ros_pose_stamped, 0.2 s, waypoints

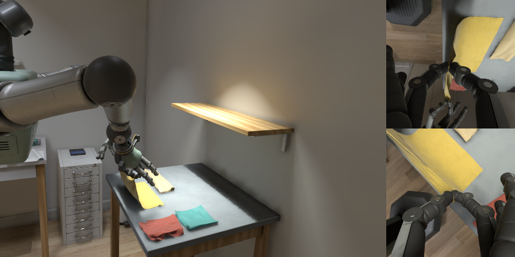R 451 -78 148, 32 44 -84, 82 -58 0, 0, tips 0 -4 143, 23 78 145, 0 7 148, -23 78 145. L 436 148 154, 2 -36 -93, 100 6 0, 0, tips 0 5 145, 23 -87 141, 0 -6 148, -23 -78 145. Base. Camera 227 -1034 560, 42 88 -22, 91 -41 7
right_pose: {position: {x: 0.4507, y: -0.0779, z: 0.1482}, orientation: {x: -0.852, y: -0.440, z: -0.254, w: 0.129}}
right_gripper: {position: 0.0000}
right_thumb: {thumb_x: 0.0000, thumb_y: -0.0043, thumb_z: 0.1433}
right_index: {index_x: 0.0230, index_y: 0.0779, index_z: 0.1450}
right_middle: {middle_x: 0.0000, middle_y: 0.0070, middle_z: 0.1475}
right_ring: {ring_x: -0.0230, ring_y: 0.0779, ring_z: 0.1450}
left_pose: {position: {x: 0.4364, y: 0.1477, z: 0.1544}, orientation: {x: 0.675, y: 0.714, z: -0.127, w: 0.135}}
left_gripper: {position: 0.0000}
left_thumb: {thumb_x: 0.0000, thumb_y: 0.0055, thumb_z: 0.1447}
left_index: {index_x: 0.0230, index_y: -0.0870, index_z: 0.1412}
left_middle: {middle_x: 0.0000, middle_y: -0.0057, middle_z: 0.1482}
left_ring: {ring_x: -0.0230, ring_y: -0.0780, ring_z: 0.1448}
base: {forward: 0.0000, left: 0.0000, turn_left: 0.000}

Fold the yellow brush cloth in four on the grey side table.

right_pose: {position: {x: 0.4406, y: -0.0787, z: 0.1404}, orientation: {x: -0.855, y: -0.436, z: -0.250, w: 0.129}}
right_thumb: {thumb_x: 0.0000, thumb_y: 0.0177, thumb_z: 0.1297}
right_index: {index_x: 0.0230, index_y: 0.0787, index_z: 0.1452}
right_middle: {middle_x: 0.0000, middle_y: -0.0308, middle_z: 0.1205}
right_ring: {ring_x: -0.0230, ring_y: 0.0786, ring_z: 0.1452}
left_pose: {position: {x: 0.4256, y: 0.1458, z: 0.1457}, orientation: {x: 0.675, y: 0.715, z: -0.127, w: 0.133}}
left_thumb: {thumb_x: 0.0000, thumb_y: -0.0203, thumb_z: 0.1292}
left_index: {index_x: 0.0230, index_y: -0.0872, index_z: 0.1411}
left_middle: {middle_x: 0.0000, middle_y: 0.0355, middle_z: 0.1184}
left_ring: {ring_x: -0.0230, ring_y: -0.0783, ring_z: 0.1447}
base: {forward: -0.0001, left: 0.0000, turn_left: 0.000}
